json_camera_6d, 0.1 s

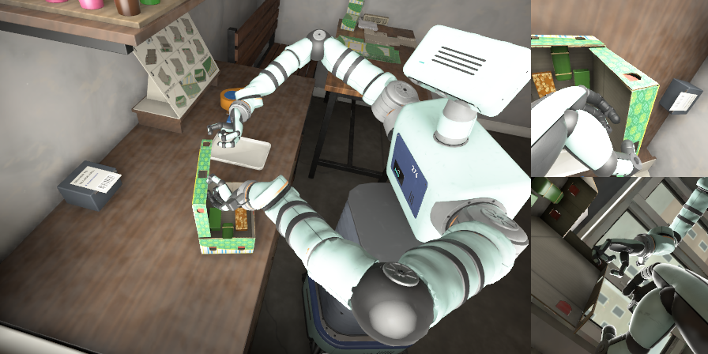R -142 -100 772, -83 41 -37, 55 59 -59, 28, tips 13 11 90, 13 68 91, 5 36 62. L -141 19 696, -79 -53 30, 18 -67 -72, 15, tips 14 -20 91, 14 -59 92, 5 -37 63. Base. Camera 725, 8 -70 -71
{"right": {"position": [-0.142, -0.100, 0.772], "rotation": [0.025, 0.699, 0.715, 0.552, 0.586, -0.593], "gripper": 0.028, "thumb": [0.013, 0.011, 0.090], "index": [0.013, 0.068, 0.091], "middle": [0.005, 0.036, 0.062]}, "left": {"position": [-0.141, 0.019, 0.696], "rotation": [-0.587, 0.511, -0.628, 0.179, -0.675, -0.716], "gripper": 0.015, "thumb": [0.014, -0.020, 0.091], "index": [0.014, -0.059, 0.092], "middle": [0.005, -0.037, 0.063]}, "base": [0.000, 0.000, 0.000]}

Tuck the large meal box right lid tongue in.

{"right": {"position": [-0.142, -0.101, 0.771], "rotation": [0.023, 0.697, 0.717, 0.551, 0.590, -0.591], "gripper": 0.029, "thumb": [0.013, 0.011, 0.091], "index": [0.013, 0.067, 0.091], "middle": [0.005, 0.037, 0.062]}, "left": {"position": [-0.153, 0.011, 0.700], "rotation": [-0.587, 0.511, -0.628, 0.178, -0.675, -0.716], "gripper": 0.016, "thumb": [0.014, -0.019, 0.091], "index": [0.014, -0.059, 0.092], "middle": [0.005, -0.037, 0.063]}, "base": [0.000, 0.000, 0.000]}
